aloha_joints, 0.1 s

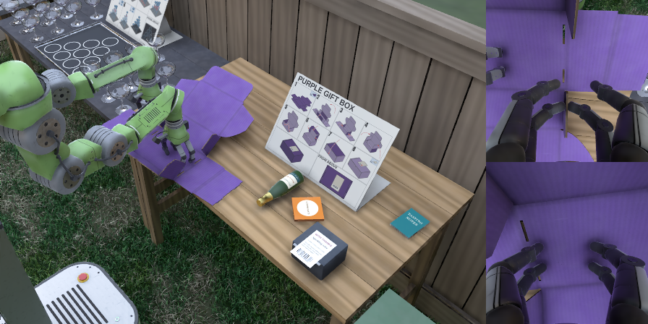R joints -16 8 54 27 35 -109 -38, 557 -57 796, 1 0 -100, 0 100 0, 69, tips 19 -43 145, 18 43 145, -18 43 145, -18 -42 145. L joints -8 13 56 27 40 -119 -37, 589 129 851, 0 0 -100, -8 100 0, 45, tips 19 43 146, 18 -18 148, -18 -9 141, -18 8 141. Torso joints 708. Base. Camera -180 -1188 2033, 49 53 -69, 73 -68 0
[-0.132, 0.229, 0.977, 0.476, 0.705, -2.073, -0.652, 0.36, 0.019, 0.043, 0.146, 0.018, -0.018, 0.148, -0.018, -0.009, 0.141, -0.018, 0.008, 0.141, -0.286, 0.148, 0.946, 0.477, 0.610, -1.898, -0.672, 0.55, 0.019, -0.043, 0.145, 0.018, 0.043, 0.145, -0.018, 0.043, 0.145, -0.018, -0.042, 0.145, 0.708, 0.000, 0.000, 0.000]

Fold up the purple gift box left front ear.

[-0.131, 0.242, 0.966, 0.469, 0.704, -2.071, -0.654, 0.30, 0.019, 0.044, 0.146, 0.018, -0.011, 0.146, -0.018, 0.001, 0.138, -0.018, -0.002, 0.138, -0.289, 0.161, 0.902, 0.469, 0.588, -1.859, -0.689, 0.70, 0.019, -0.043, 0.145, 0.018, 0.062, 0.146, -0.018, 0.043, 0.145, -0.018, -0.051, 0.146, 0.707, 0.000, 0.000, 0.000]
